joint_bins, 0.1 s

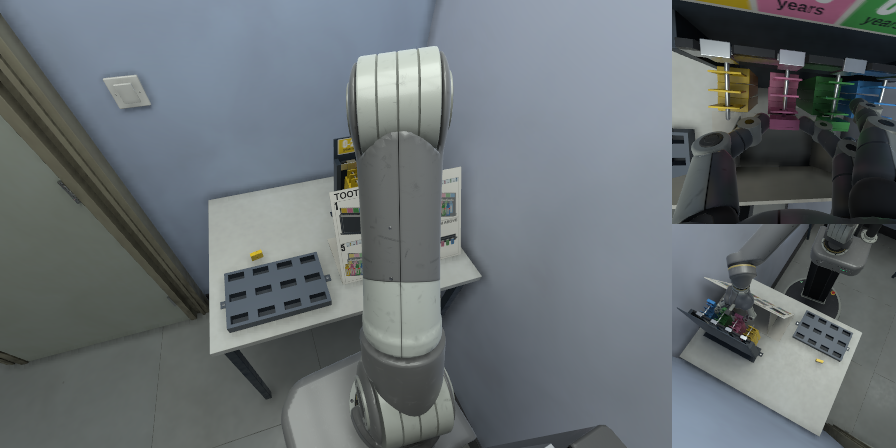R joints 11 27 -22 97 3 49 42, 620 -293 226, 25 -13 -96, -9 -99 11, 36, tips 0 -31 176, 30 94 177, 0 29 178, -30 99 175. Torso joints 753. Base. Head -23 49. Camera 12 126 819, 60 -26 -75, -39 -92 0

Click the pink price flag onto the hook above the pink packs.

128 128 128 128 128 128 128 65 128 127 128 128 128 128 128 130 128 128 128 128 128 128 128 128 128 128
